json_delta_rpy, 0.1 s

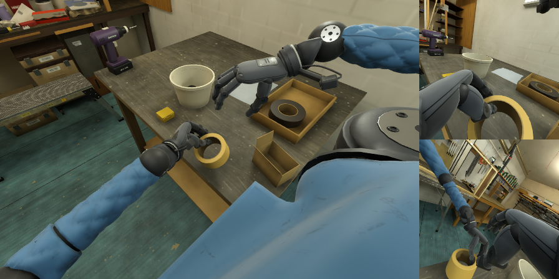R 315 -348 261, 22 31 -93, 63 68 38, 67, tips 16 5 123, 27 88 125, 6 89 125, -16 89 121. L 403 -332 92, -26 -74 -62, -88 44 -16, 7, tips 16 -30 123, 24 -53 124, 6 -55 124, -13 -48 121. Camera 96 -57 552, 48 -45 -75, -69 -73 0

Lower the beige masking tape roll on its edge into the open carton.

{"right": {"position": {"x": 0.1, "y": -0.1, "z": -2.9}, "rotation": {"roll": 0.3, "pitch": -0.4, "yaw": 1.4}}, "left": {"position": {"x": -1.5, "y": 0.2, "z": 5.4}, "rotation": {"roll": -3.5, "pitch": 2.0, "yaw": 0.0}, "grip": 0.00}}
